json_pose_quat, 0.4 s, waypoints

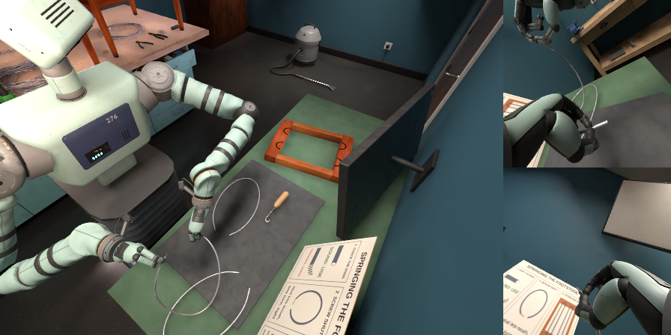R 442 -133 257, 78 36 -52, 58 -8 81, 0, tips 15 32 91, 16 42 92, 6 38 52. L 390 -3 117, -8 -6 -100, -50 87 -2, 0, tips 14 -31 91, 16 -44 93, 6 -38 53. Base. Camera 720 -182 834, -37 54 -76, 82 58 1
{"right": {"position": [0.442, -0.133, 0.257], "rotation": [0.194, 0.581, 0.649, 0.451], "gripper": 0.000, "thumb": [0.015, 0.032, 0.091], "index": [0.016, 0.042, 0.092], "middle": [0.006, 0.038, 0.052]}, "left": {"position": [0.390, -0.003, 0.117], "rotation": [0.045, 0.257, -0.965, 0.021], "gripper": 0.000, "thumb": [0.014, -0.031, 0.091], "index": [0.016, -0.044, 0.093], "middle": [0.006, -0.038, 0.053]}, "base": [0.000, 0.000, 0.000]}

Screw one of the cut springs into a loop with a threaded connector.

{"right": {"position": [0.439, -0.147, 0.217], "rotation": [0.253, 0.561, 0.657, 0.436], "thumb": [0.016, 0.043, 0.084], "index": [0.019, 0.029, 0.081], "middle": [0.006, 0.038, 0.053]}, "left": {"position": [0.366, -0.020, 0.077], "rotation": [0.086, 0.149, -0.985, 0.010], "thumb": [0.016, -0.044, 0.084], "index": [0.019, -0.031, 0.084], "middle": [0.006, -0.037, 0.053]}}
